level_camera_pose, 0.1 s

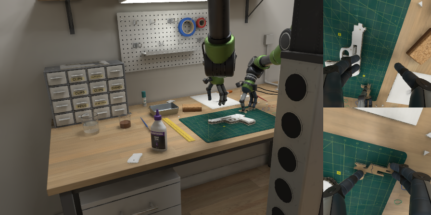R 456 467 1320, 1 100 0, 78 -1 63, 62, tips 0 -40 145, 12 37 146, -12 41 147. L 262 396 1249, -1 100 0, -47 0 88, 78, tips 0 48 145, 12 -47 147, -12 -47 147. Base. Camera 491, -2 32 95, 100 5 0
R614617580501600500578499563062t500500500i500500500m500500500 L566599562499600500453500588078t500500500i500500500m500500500 B500500500

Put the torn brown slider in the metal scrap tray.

R614615580501600500578499563047t500510499i500494500m500491499 Lm500501500
